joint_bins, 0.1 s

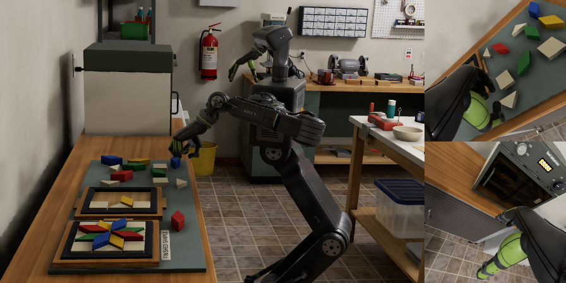R joints 139 91 -76 132 -65 104 -146, 251 -324 259, -1 0 -100, 97 26 -1, 96, tips 15 -12 123, 21 106 124, 4 106 125, -13 107 122, -28 104 102. L joints 93 135 -77 132 85 -68 23, 218 510 102, 0 1 -100, -92 -40 0, 9, tips 18 -30 106, 18 -64 108, 6 -43 74, -10 -40 66, -21 -39 59. Torso joints 419. Base. Camera -383 2108 615, 29 -92 -25, -95 -31 4

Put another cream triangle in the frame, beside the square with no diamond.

127 130 127 127 127 128 126 255 128 128 128 128 128 128 128 128 128 128 128 128 128 128 128 128 127 129 129 127 127 130 25 128 128 128 128 128 128 128 128 128 128 128 128 128 128 128 128 128 129 128
